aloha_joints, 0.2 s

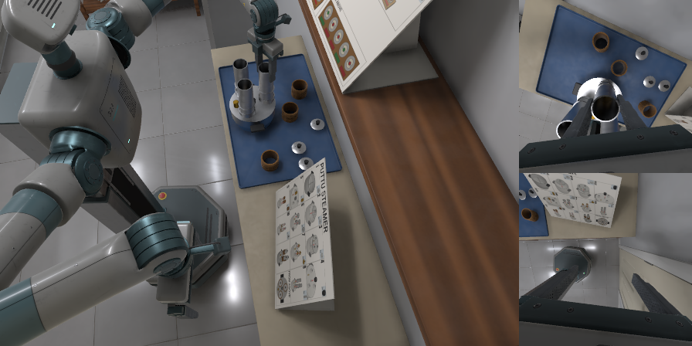R joints 12 119 4 121 -57 89 -151, 370 -475 474, 0 0 -100, 0 -100 0, 128. L joints 97 56 -98 117 -88 86 -78, 531 298 254, 0 0 -100, 65 -76 0, 55. Torso joints 853. Base. Camera 531 -618 1209, -3 47 -88, 100 -1 -4
[1.694, 0.975, -1.717, 2.046, -1.534, 1.499, -1.364, 0.43, 0.211, 2.082, 0.068, 2.112, -0.990, 1.552, -2.644, 1.00, 0.853, 0.000, 0.000, 0.000]

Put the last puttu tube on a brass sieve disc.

[1.683, 0.976, -1.720, 2.050, -1.545, 1.491, -1.362, 0.33, 0.212, 2.082, 0.067, 2.112, -0.990, 1.552, -2.644, 1.00, 0.853, 0.000, 0.000, 0.000]
